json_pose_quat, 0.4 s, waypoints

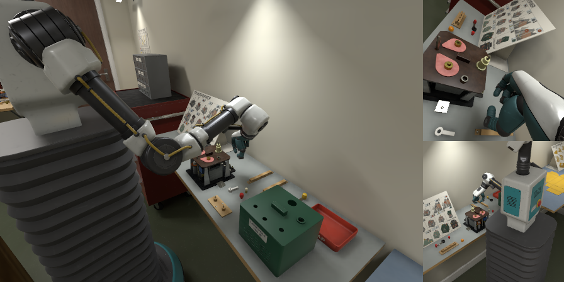R 494 -278 916, 0 1 -100, 48 88 1, 10, tips 18 29 106, 18 65 108, 6 43 74, -10 39 64, -22 38 59. Base. Camera -36 -743 1333, 58 69 -44, 76 -65 -3
{"arm": {"position": [0.494, -0.278, 0.916], "rotation": [0.001, -0.246, -0.969, -0.006], "gripper": 0.010, "thumb": [0.018, 0.029, 0.106], "index": [0.018, 0.065, 0.108], "middle": [0.006, 0.043, 0.074], "ring": [-0.010, 0.039, 0.064], "little": [-0.022, 0.038, 0.059]}, "base": [0.000, 0.000, 0.000]}

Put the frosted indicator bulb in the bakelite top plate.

{"arm": {"position": [0.460, -0.361, 0.840], "rotation": [0.000, -0.220, -0.976, -0.002], "ring": [-0.010, 0.040, 0.066], "little": [-0.021, 0.039, 0.059]}}
